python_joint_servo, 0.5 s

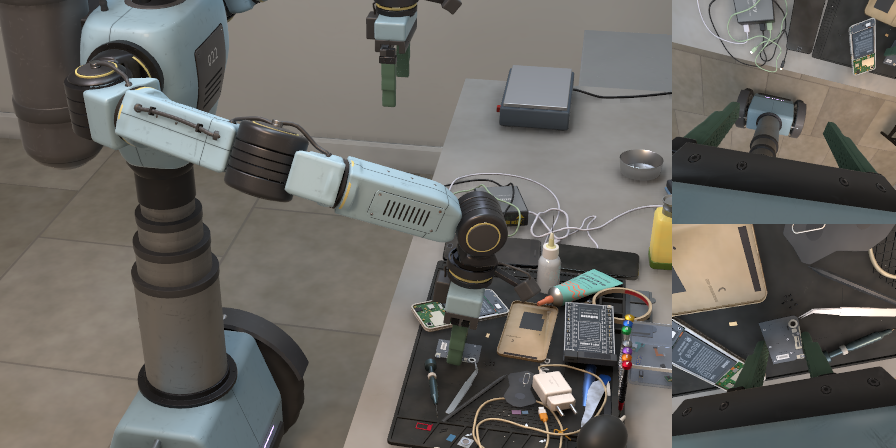R joints 92 30 -120 50 -67 75 16, 569 -325 16, -11 0 -99, 0 -100 0, 43. L joints 111 9 -86 82 -71 99 -104, 421 -18 285, 0 0 -100, 0 -100 0, 110. Torso joints 172. Camera 711 -1613 975, -21 84 -50, 97 23 -2
right.servo_j([1.613, 0.519, -2.103, 0.875, -1.166, 1.318, 0.272])
right.gripper.move(0.043)
left.servo_j([1.930, 0.151, -1.505, 1.432, -1.232, 1.733, -1.821])
left.gripper.move(0.110)
torso.move(0.172)

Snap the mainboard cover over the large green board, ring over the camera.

right.servo_j([1.676, 0.606, -2.122, 1.069, -1.237, 1.205, 0.379])
right.gripper.move(0.042)
left.servo_j([1.930, 0.150, -1.505, 1.431, -1.232, 1.733, -1.821])
